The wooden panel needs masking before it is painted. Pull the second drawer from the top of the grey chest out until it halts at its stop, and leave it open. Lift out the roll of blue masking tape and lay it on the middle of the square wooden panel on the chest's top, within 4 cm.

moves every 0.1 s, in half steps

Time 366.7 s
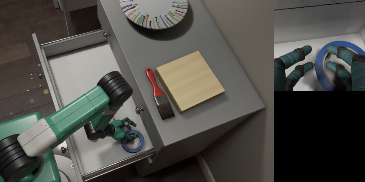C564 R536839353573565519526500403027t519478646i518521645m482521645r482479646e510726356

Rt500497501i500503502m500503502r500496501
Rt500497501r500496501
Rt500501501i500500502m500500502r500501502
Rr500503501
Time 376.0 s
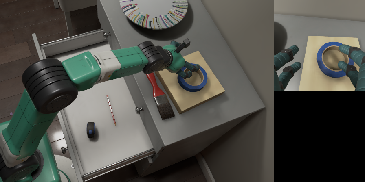C564 R571714382564565540553500415078t519453647i518547647m482547647r482453647e471651320

R455438472
R466456479
R483478490
R494492497
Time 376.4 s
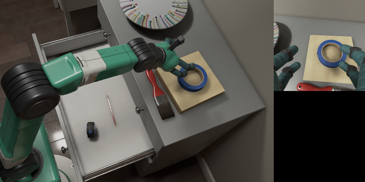C564 R565706379564566540553500415079t519452647i518547647m482547647r482453646e462646315

R500500500
hold
hold
hold
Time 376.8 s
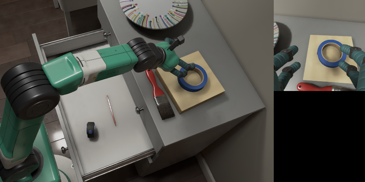C564 R565706379564566540553500415079t519452647i518547647m482547647r482453646e462646315

hold
hold
hold
hold
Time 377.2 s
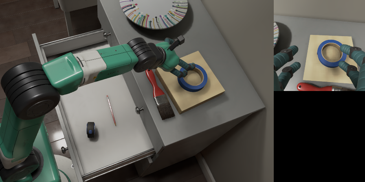C564 R565706379564566540553500415079t519452647i518547647m482547647r482453646e462646315

done
